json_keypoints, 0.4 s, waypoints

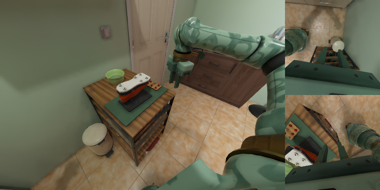R 427 -348 278, 0 1 -100, -100 9 0, 32. L 474 413 263, 13 5 -99, 97 18 14, 34. Base. Head -26 43. Camera 149 -38 553, 66 -33 -68, -44 -90 0
{"right": {"points": [426.4, -348.3, 397.6, 452.8, -349.9, 277.7, 400.9, -345.2, 277.5]}, "left": {"points": [458.1, 406.1, 381.6, 500.1, 417.5, 266.6, 447.8, 407.9, 259.1]}, "base": [0.0, 0.0, 0.000], "head": [-0.458, 0.744]}

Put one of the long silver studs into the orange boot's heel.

{"right": {"points": [427.9, -347.1, 397.5, 454.0, -348.8, 277.5, 402.1, -344.1, 277.4]}, "left": {"points": [459.6, 407.0, 380.8, 501.3, 418.4, 265.7, 449.0, 408.7, 258.3]}, "base": [1.1, -15.9, 0.020]}
